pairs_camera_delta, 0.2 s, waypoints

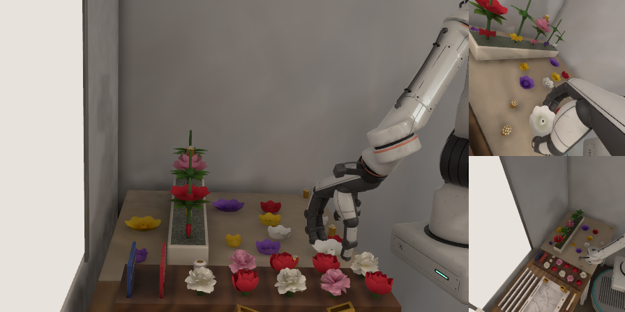R 211 189 1389, -5 97 24, -47 -24 85, 79, tips 21 15 177, 33 116 178, 9 115 178, -14 57 90, -30 56 80. Base. Camera 553, 5 -97 -24

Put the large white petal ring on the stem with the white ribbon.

position x=-9 y=-34 z=+12 rotation rx=+0.2 ry=-0.8 rz=-0.1 grip=-15 thumb thumb_x=+0 thumb_y=+3 thumb_z=+0 index index_x=+0 index_y=-2 index_z=+0 middle middle_x=+0 middle_y=-1 middle_z=+0 ring ring_x=+0 ring_y=+1 ring_z=-1 little little_x=+0 little_y=+0 little_z=-1 | base forward=-1 left=+0 turn_left=+0.0
